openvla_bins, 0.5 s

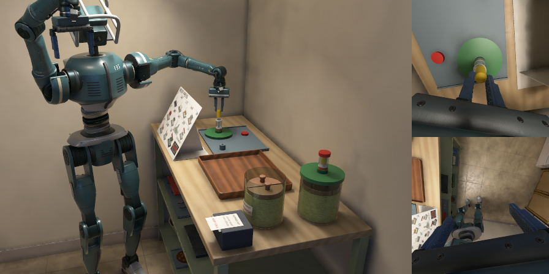R -448 -288 1360, 0 93 38, -78 24 -59, 110. L 73 -156 2227, 0 93 37, -99 -6 13, 22. Base. Camera 1721, 0 -93 -38

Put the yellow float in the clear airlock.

128 128 128 128 128 128 255 129 128 135 128 132 130 45 128 128 128
